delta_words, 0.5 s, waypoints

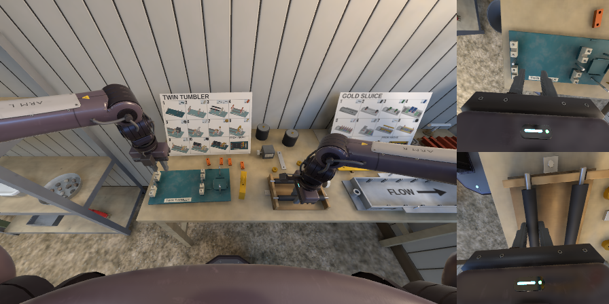R 268 584 250, 0 100 0, 0 0 100, 21. L -259 485 325, 0 100 0, 100 0 4, 30. Base. Head 0 50. Camera 623, 0 77 64, 100 0 0

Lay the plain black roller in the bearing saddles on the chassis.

R left 34 up 52 away 4 tipaway 0 close 21 L right 0 B500500500 E500500
